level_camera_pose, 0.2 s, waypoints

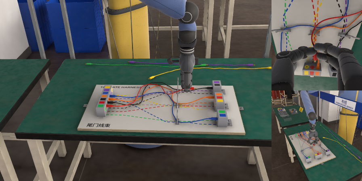R 185 778 1261, 1 100 0, 10 0 99, 0, tips 0 -12 160, 15 2 159, -15 11 161. Base. Camera 882, -3 52 85, 100 6 0
R546695565501600500510500599000t500500500i500500500m500500500 B500500500

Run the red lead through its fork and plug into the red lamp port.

R546698566509600499510500599000t500518487i500490493m500482490
